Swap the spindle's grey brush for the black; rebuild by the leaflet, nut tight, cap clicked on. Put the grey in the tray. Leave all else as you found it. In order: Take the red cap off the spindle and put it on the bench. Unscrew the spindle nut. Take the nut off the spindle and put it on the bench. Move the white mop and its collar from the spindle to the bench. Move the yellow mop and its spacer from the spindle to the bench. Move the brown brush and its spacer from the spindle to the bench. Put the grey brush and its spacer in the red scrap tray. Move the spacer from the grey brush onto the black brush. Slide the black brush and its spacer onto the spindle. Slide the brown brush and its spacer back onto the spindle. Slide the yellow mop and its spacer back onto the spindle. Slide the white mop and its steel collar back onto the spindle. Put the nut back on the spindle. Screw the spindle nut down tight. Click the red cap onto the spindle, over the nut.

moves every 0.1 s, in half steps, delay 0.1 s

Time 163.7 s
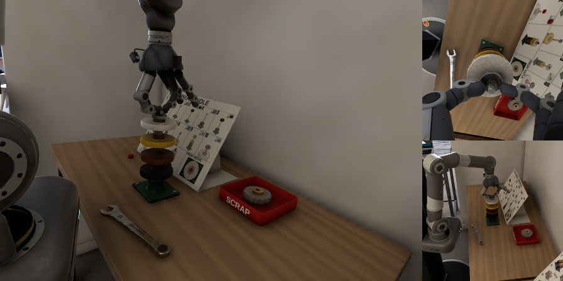C516 R470531418503600506545493589024t500475657i530624657m500522660r470624657e441431324

R498498501500416500500
R500500500500416500500
R500502500500414500500
R499500498500412500500
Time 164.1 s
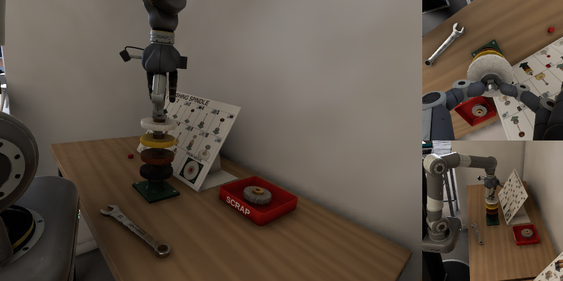C516 R469530418499600507480493598024t500475657i530624657m500522660r470624657e441431324

R499500498500412500500
R499500498500412500500
R500500500500410500500
R500500500500410500500
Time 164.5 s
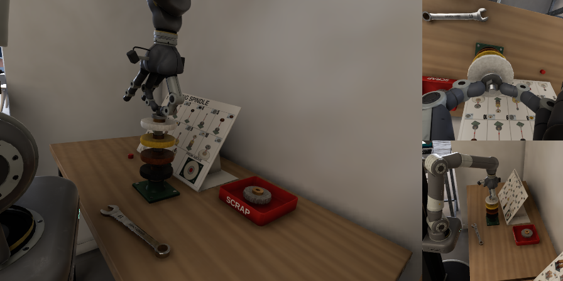C516 R469531418495600505422493563024t500475657i530624657m500522660r470624657e442432325

R500500500500410500500
R499500498500414500500
R501500497500428500500
R500500500500452500500
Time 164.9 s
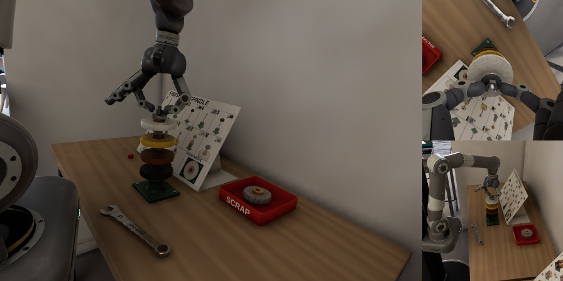C516 R469530418493600500400493498024t500475657i530624657m500522660r470624657e444432328

R500500500500480500500
R500500500
hold
R500500500499500498500
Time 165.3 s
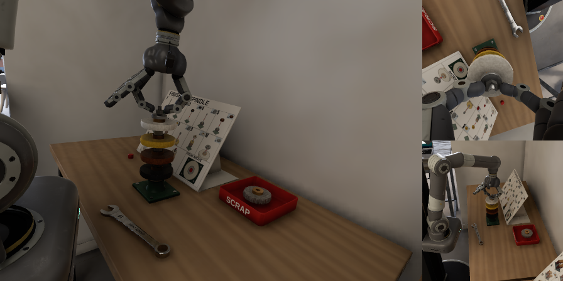C516 R469530417493600499403493476024t500475657i530624657m500522660r470624657e444432328

hold
hold
R500500500500492500500t500505501m500495500
R500500500500486500500
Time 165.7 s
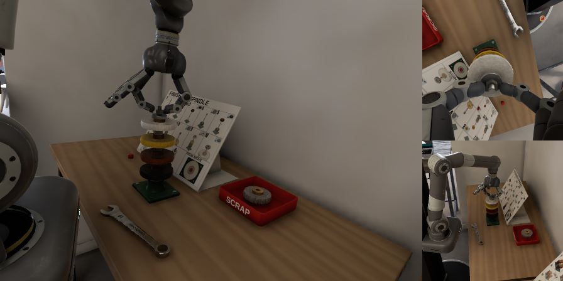C516 R469530417494600498403494475024t500475657i530624657m500522660r470624657e444432329

R499500498500490500500t500505500m500495500
Rt500499500m500495500
Rt500499499m500499499
R500500500t500502498i500499501m500496497r500498502
Rt500505497i500495504m500493496r500494505
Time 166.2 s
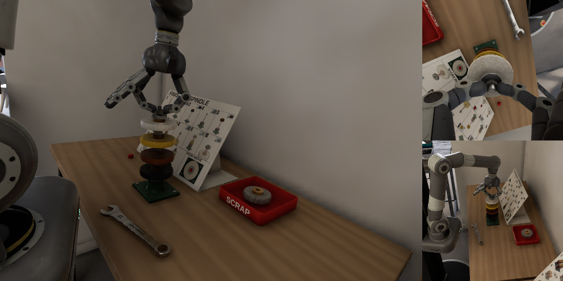C516 R469530417494600498405494469016t500478658i530624657m500517661r470624657e444432329

R500500500501504502500t500506497i500492507m500492496r500493506
R500500500501522502500i500493506r500492506
R500500500500546500500t500506498i500492506m500492497r500492506
R500500500500568500500i500491506r500492506
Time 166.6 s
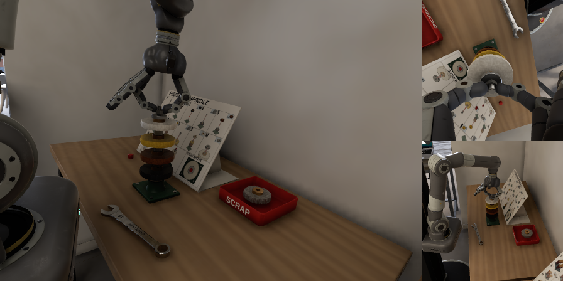C516 R469530417493600499403493477013t500479657i530618663m500515659r470617663e444432328

R500500500500582500500i500493505r500492505
R500500500500588500500i500492505r500492505
R501502502500590500500i500493504m500493497r500492505
R500502500500590500500t500504498i500496502m500494497r500492505
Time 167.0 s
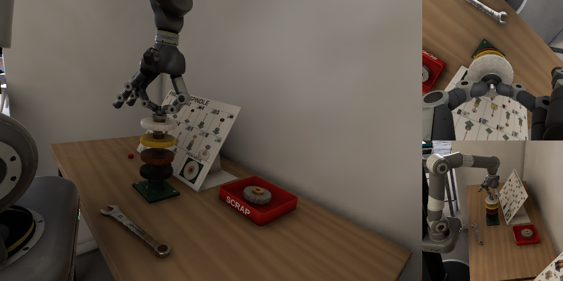C516 R469530418494600503407493536012t500480658i530608670m500515659r470607669e443432326

R502502499500588500500t500503499m500497499r500496502
R503502501500588500500i500501499r500502499
R501500502500588500500i500503498m500496499r500506496
R500500500500586500500i500504497r500507496
